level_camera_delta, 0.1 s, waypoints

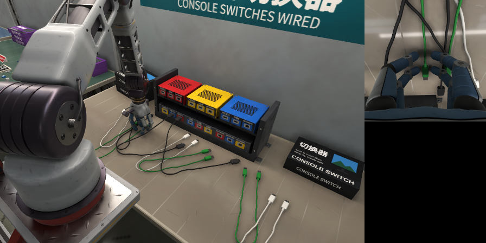R -179 666 845, 0 100 0, -80 0 60, 24, tips 18 -20 146, 18 19 146, -18 20 146, -18 -20 146. Base. Camera 1481, 1 59 80, 100 -2 0

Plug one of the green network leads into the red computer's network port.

R500502500500498500492t500504500i500496500m500496500r500504500 B500500500
